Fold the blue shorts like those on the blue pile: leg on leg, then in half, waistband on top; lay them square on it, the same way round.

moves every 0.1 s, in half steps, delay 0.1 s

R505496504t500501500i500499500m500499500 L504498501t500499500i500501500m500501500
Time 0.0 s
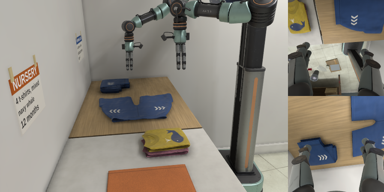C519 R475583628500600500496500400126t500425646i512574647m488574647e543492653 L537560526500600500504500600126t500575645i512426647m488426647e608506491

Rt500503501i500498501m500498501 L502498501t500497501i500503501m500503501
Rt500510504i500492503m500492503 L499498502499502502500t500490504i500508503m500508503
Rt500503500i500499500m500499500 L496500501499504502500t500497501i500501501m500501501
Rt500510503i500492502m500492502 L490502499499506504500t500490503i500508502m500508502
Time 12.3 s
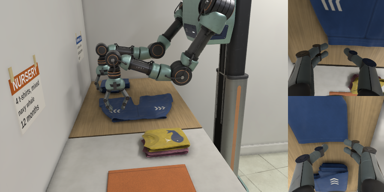C519 R437611599500600500400500491040t500471645i512528646m488528646e515559615 L462610523500600500600500509040t500529646i512472647m488472647e539572528

R501510498 L505510504
R499514497 L504514506
R497516497 L504518506
R500518496 L506520505
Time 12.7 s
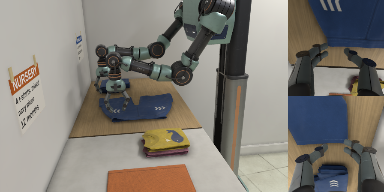C519 R436613598500600500400500491040t500471645i512528646m488528646e514559615 L462613524500600500600500509040t500529646i512472647m488472647e540573529

R500520496 L506520505
R500520496 L505520504
R499520497 L505522504
R498518499 L503522503
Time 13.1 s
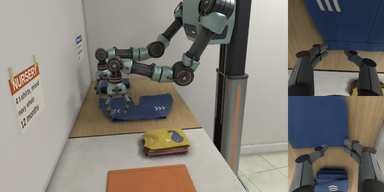C519 R436618597500600500400500491040t500471645i512528646m488528646e514558615 L463617525500600500600500509040t500529646i512472647m488472647e542573529

R500518500 L504520502
R503516499 L502518501
R503516499 L503516499
R502512501 L503512499
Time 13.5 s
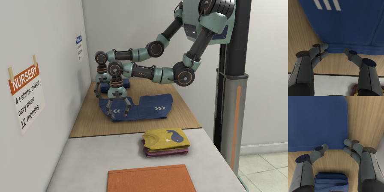C519 R435622597500600500400500491040t500471645i512528646m488528646e513558615 L463622526500600500600500508040t500529646i512472647m488472647e543574529

R502510501 L502512501
R502508501 L502508501
R502506501500502500500 L502504501
L502502501
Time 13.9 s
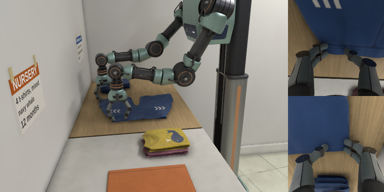C519 R435625597500600500400500491040t500471645i512528646m488528646e512557616 L463625526500600500600500509040t500529646i512472647m488472647e543574529

hold
L502502501
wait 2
R504504502 L502504501
R504506502 L502506501
Rt500507498i500495499m500495499 Lt500494499i500505499m500505499
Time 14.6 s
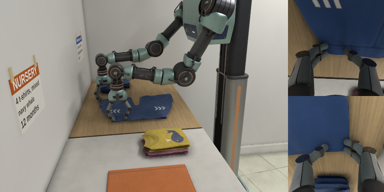C519 R435625597500600500400500492040t500471645i512528646m488528646e512557616 L463625526500600500600500509040t500529645i512472647m488472647e543574529

R506504501t500514496i500489498m500490498 L506506501t500487497i500510498m500510498
R508504502t500523492i500482495m500482495 Lt500478492i500517495m500517495
R508504502t500525490i500479494m500480494 L508504502t500474489i500521493m500521493
R508502502t500518493i500484495m500484495 L508502502t500480492i500517495
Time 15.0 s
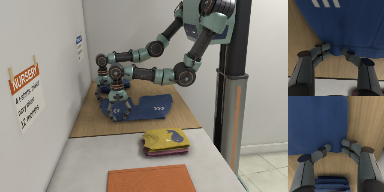C519 R436626597500600500400500492018t500483642i512519644m488519644e513558616 L464626526500600500600500509021t500518643i512480645m488481645e543574529

R508498502t500507499i500492499m500492499 L509498500t500492498i500509498m500509498
R508496502t500501502i500497501m500497501 Lt500498502i500504501m500503501
R509498500t500498503i500499501m500499501 Lt500500502i500503500m500502501
R508500502t500497503i500500501m500500501 L504500500t500501502i500503500m500501501
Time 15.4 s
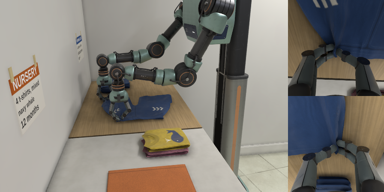C519 R437626597500600500400500492000t500494639i512510643m488510643e514559616 L465626526500600500600500509002t500508640i512488644m488489643e544575529

R508500502t500497503i500501501m500500501 L506500501i500503500
Rt500496502i500502501m500501501 L506500501t500501501i500502500
R508502502t500493503i500505502m500505502 Lt500499500i500503500m500502500
R508502502t500498501i500501501m500502501 Lt500493498i500507498m500506498
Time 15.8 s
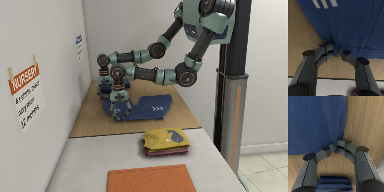C519 R438626597500600500400500492003t500491642i512511645m488511644e515560615 L465626526500600500600500509004t500510642i512488645m488489644e545575530

R509502500t500504499i500496499m500497500 Lt500490496i500510497m500509497
R509502500t500514494i500489496m500490497 Lt500483491i500516493m500515494
R508502502t500521489i500483492m500483493 L502502501t500482491i500517493m500516494
R508502502t500520489i500483493m500484493 Lt500482490i500518492m500516493
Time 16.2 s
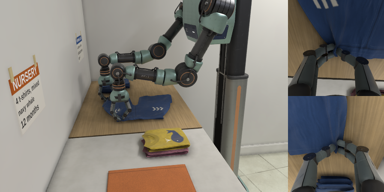C519 R439626597500600500400500492000t500492642i512509644m488510644e516561615 L466626526500600500600500509000t500508642i512489645m488491644e545575530

Ri500484493 Lt500481490m500516493
L504502500i500518492m500516492
R504502500t500517490
Rt500518489m500484493 Lt500481489m500517492
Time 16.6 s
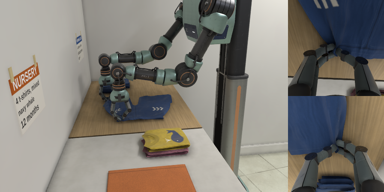C519 R440626597500600500400500492000t500494642i512508644m488508644e517561615 L466626526500600500600500509000t500507642i512490645m488492645e545575530

Rt500519489i500483492 L502502501i500519491
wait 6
R504498500
R504494500497500501500 L503498499
R504488502497500503500 L503494499504502502500
R502480501495498502500 L504490500505502504500
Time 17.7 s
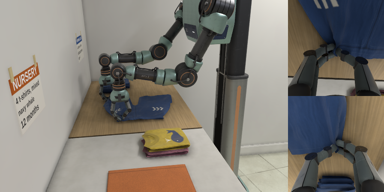C519 R440625597500600499400500492000t500494642i512508644m488508644e518562615 L466626526500600500600500509000t500507642i512490645m488492645e545575530

R504472502492498503500i500483492 L504486500506500505500
R505466503491500505500 L504482500508500506500
R505462503491500505500 L506480501510500507500
R506460501489500504500 L507478499510500507500
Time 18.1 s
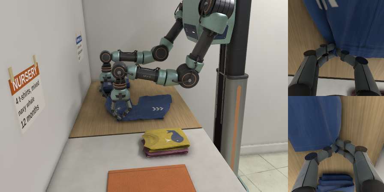C519 R440621597498600495400497492000t500494642i512508645m488508644e520564616 L466624526497600504600503508000t500507642i512490645m488492645e547576528

R508458502489500506500 L510476498510500507500
R512454503486500507500 L512476499511502510500
R514454502487498505500 L513476501513502510500
R517452501486498507500 L515474500513502510500
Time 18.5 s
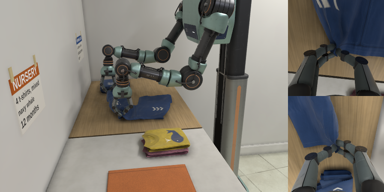C519 R442612597493599486401492492000t500494642i512508645m488508644e524567618 L468619526491599513599508508000t500507642i512490645m488492645e551578525

R519456502486498507500 L518476499514502509500
R519458502486498507500 L520478500514502509500
R522460501486498507500 L522480501513502510500
R523464502486498507500 L523480502513502510500
